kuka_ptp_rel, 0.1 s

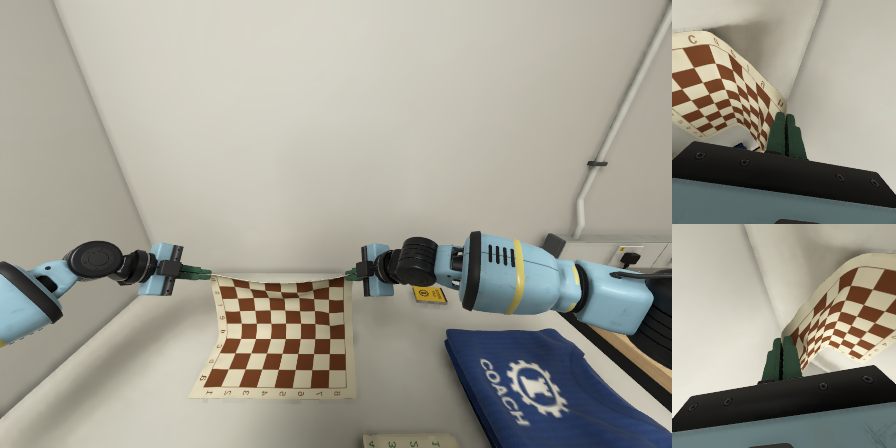R joints 107 33 -97 96 65 -36 -28, 614 -39 1076, 58 55 -61, -71 -2 -70, 2. L joints 86 63 -67 86 105 -46 -92, 618 341 1076, 59 -54 -60, 71 -1 70, 2. Torso joints 485. Base. Head 0 25. Camera 147 0 1441, 91 0 -42, 0 -100 0

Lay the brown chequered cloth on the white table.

R: PTP_REL {A1 -0.35, A2 -0.67, A3 -0.14, A4 -1.33, A5 -0.29, A6 0.45, A7 -0.40}
R: GRIP(0.4)
L: PTP_REL {A1 1.06, A2 -0.83, A3 -1.75, A4 -1.51, A5 0.78, A6 0.66, A7 -0.95}
L: GRIP(0.0)
